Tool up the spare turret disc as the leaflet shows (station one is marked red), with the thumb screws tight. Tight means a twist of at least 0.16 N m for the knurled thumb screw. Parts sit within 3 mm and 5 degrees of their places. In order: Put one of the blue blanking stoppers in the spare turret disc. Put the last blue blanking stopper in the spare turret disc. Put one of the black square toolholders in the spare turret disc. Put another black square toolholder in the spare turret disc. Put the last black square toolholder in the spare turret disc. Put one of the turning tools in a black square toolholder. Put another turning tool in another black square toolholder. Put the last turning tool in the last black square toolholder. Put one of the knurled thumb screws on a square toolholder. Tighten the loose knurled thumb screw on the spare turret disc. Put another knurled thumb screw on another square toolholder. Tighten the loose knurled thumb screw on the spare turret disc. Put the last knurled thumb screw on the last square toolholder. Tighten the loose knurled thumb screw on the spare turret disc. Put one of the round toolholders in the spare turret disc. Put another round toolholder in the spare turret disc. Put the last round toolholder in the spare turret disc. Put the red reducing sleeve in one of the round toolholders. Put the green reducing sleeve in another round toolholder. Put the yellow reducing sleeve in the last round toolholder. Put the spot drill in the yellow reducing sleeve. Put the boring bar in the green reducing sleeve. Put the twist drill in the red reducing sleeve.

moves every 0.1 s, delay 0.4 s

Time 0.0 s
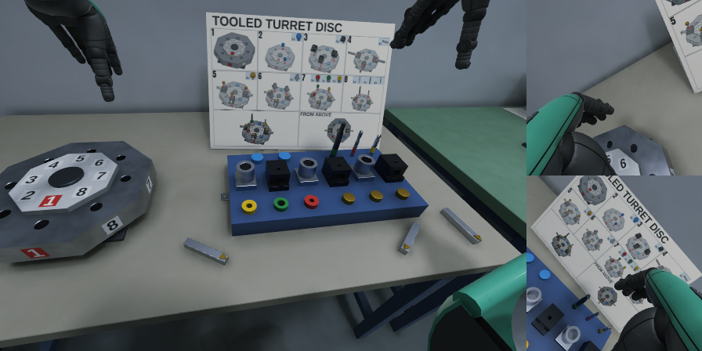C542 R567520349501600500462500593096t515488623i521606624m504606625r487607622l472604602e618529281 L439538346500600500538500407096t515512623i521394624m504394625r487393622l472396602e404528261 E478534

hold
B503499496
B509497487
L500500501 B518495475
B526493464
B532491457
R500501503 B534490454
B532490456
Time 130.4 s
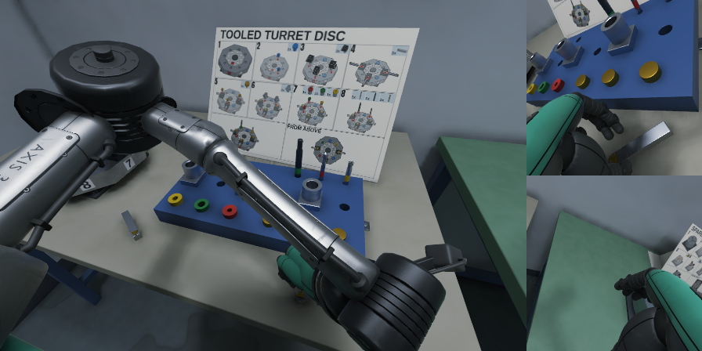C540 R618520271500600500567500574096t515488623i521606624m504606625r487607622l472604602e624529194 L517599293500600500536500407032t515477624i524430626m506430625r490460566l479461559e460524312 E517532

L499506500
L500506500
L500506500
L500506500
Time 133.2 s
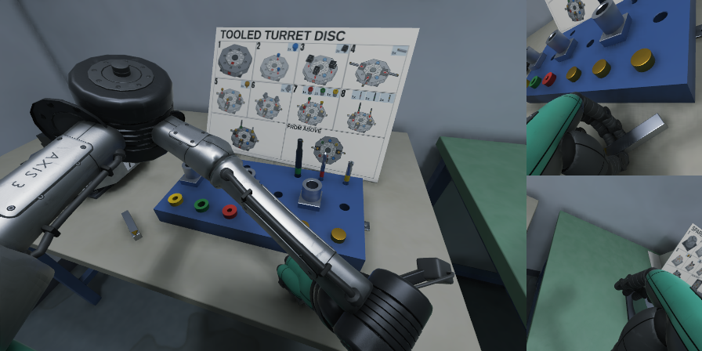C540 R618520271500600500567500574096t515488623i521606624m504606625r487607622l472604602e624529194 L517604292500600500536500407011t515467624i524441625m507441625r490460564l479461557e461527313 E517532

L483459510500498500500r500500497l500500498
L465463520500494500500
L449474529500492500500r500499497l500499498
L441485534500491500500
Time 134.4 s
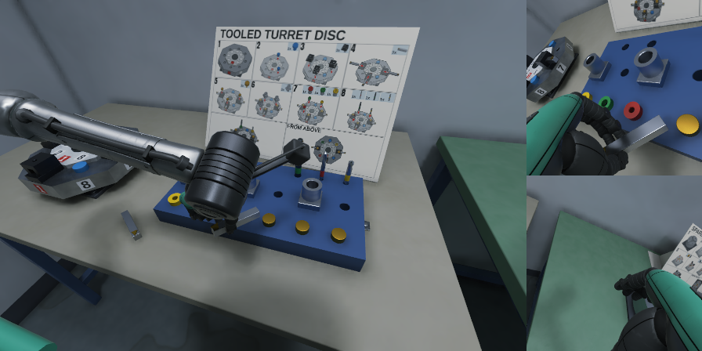C540 R618520271500600500567500574096t515488623i521606624m504606625r487607622l472604602e624529194 L474582317502600500556499417011t515466624i523441625m506441625r490459557l478459551e404520298 E517532

L435492528501490500500
L434491525502490500500
L432491521502490501500
L431491517501489501500
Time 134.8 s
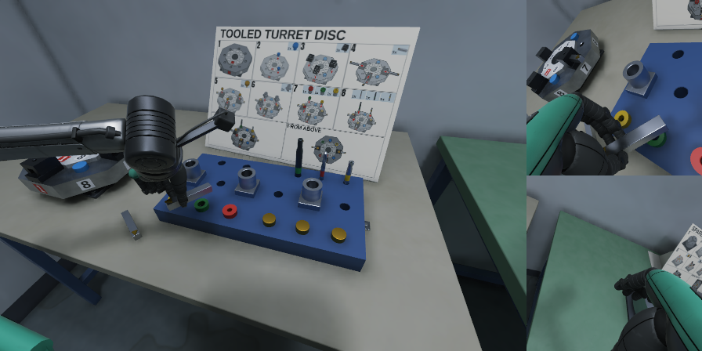C541 R618520271500600500567500574096t515488623i521606624m504606625r487607622l472604602e624529194 L449579331501600501566500425011t515466624i523441625m506441625r490457556l478459551e386530281 E517532

L430491513501489501500e491519468
L429490509501489501500e493520471
L429490505502489501500
L429491501502489501500
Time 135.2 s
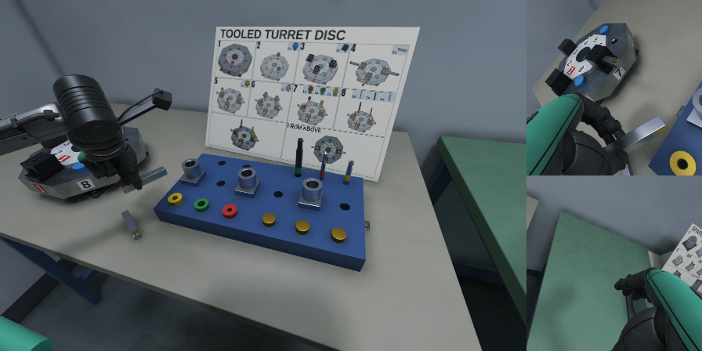C540 R618520271500600500567500574096t515488623i521606624m504606625r487607622l472604602e624529194 L422576340502600502576500435011t515466624i523441625m506441625r490457556l478459551e378538265 E517532

L429491498501488501500
L429490496501488501500e499511483
L429489495501488501500e500510488
L429489495501489501500
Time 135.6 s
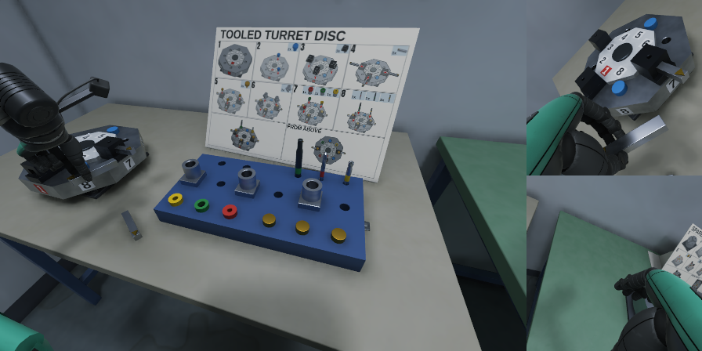C540 R618520271500600500567500574096t515488623i521606624m504606625r487607622l472604602e624529194 L394573342501600504585501447011t515466624i523441625m506441625r490457556l478459551e375546254 E517532

L432496495501489501500
L439508496501490501500
L455518497501492501500
L476525499e501507494
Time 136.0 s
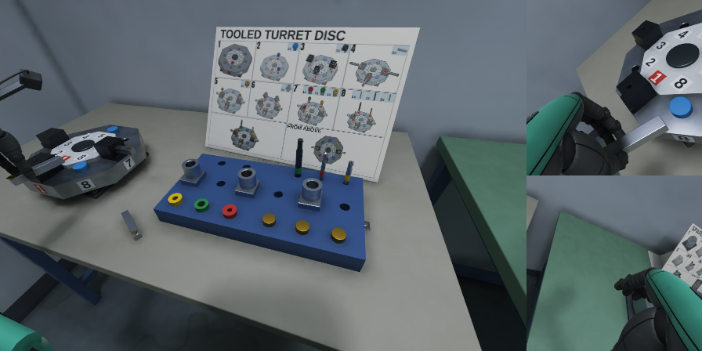C540 R618520271500600500567500574096t515488623i521606624m504606625r487607622l472604602e624529194 L365569340501600505592501461011t515466624i523441625m506441625r490457556l478459551e375549248 E517532

L492522500
L499511501
hold
hold
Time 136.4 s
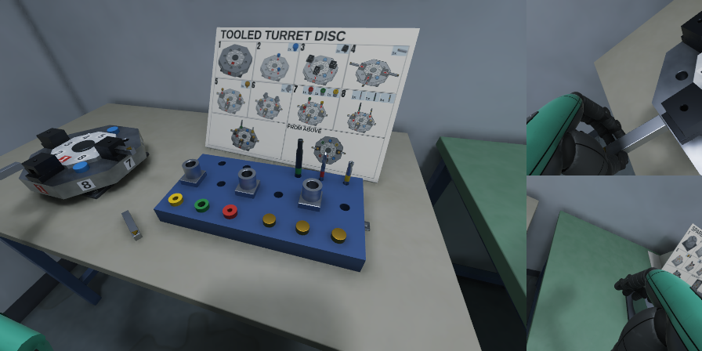C540 R618520271500600500567500574096t515488623i521606624m504606625r487607622l472604602e624529194 L347576338501600505596501471010t515466624i523441625m506441625r490457556l478459551e375550246 E517532

hold
hold
L501499502499500501500
L502498505498501502500
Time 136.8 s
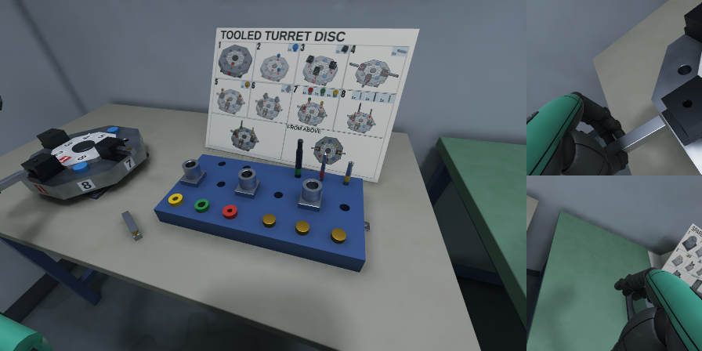C540 R619520271500600500567500574096t515488623i521606624m504606625r487607622l472604602e624529194 L346579339500600505596502471010t515466624i523441625m506441625r490457556l478459551e375551246 E517532

L503498506497501502500
L502500505497501501500
L501503504
L500504502499500500500
L501504501
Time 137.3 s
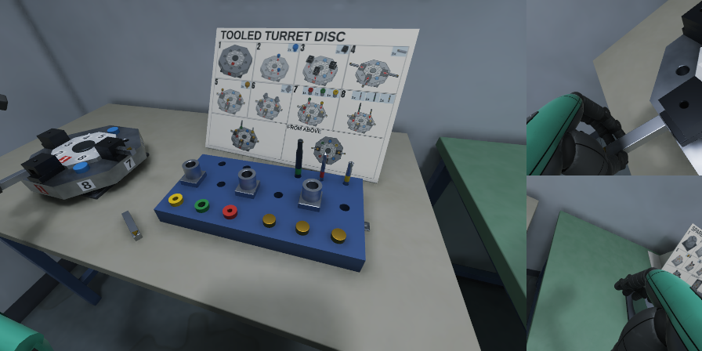C540 R619520271500600500567500574096t515488623i521606624m504606625r487607622l472604602e624529194 L347579340498600503595503470010t515466624i523441625m506441625r490457556l478459551e375550248 E517532

L501505500
L500505499
L500504499
hold
